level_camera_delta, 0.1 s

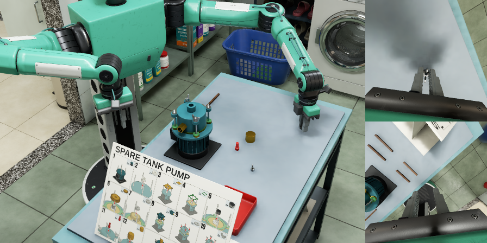R -242 863 1097, -1 100 0, -91 -1 -42, 32. L 420 1080 1326, 0 100 0, 29 0 -96, 13. Base. Camera 1123, -2 61 79, 100 4 0

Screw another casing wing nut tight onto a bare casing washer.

R499500500 L472470496500470500494 B500500500
